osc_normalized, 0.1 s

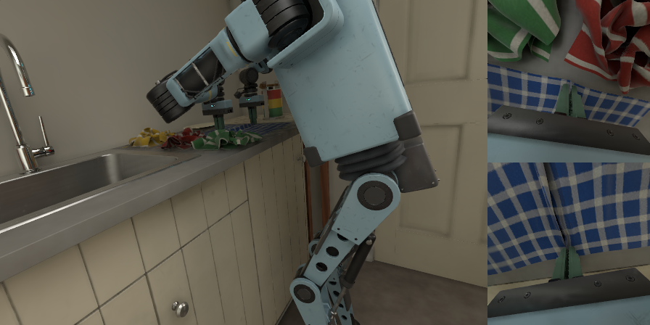R 418 -294 924, 0 0 -100, 100 -2 0, 3. L 420 -23 924, 1 0 -100, 100 -1 1, 3. Base. Camera -163 771 1064, 51 -82 -26, -86 -50 -12

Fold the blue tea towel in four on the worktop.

[0.001, 0.002, 0.016, 0.000, 0.000, 0.000, 0.98, 0.000, 0.000, 0.019, 0.000, 0.000, 0.000, 1.00, 0.000, 0.000, 0.000]
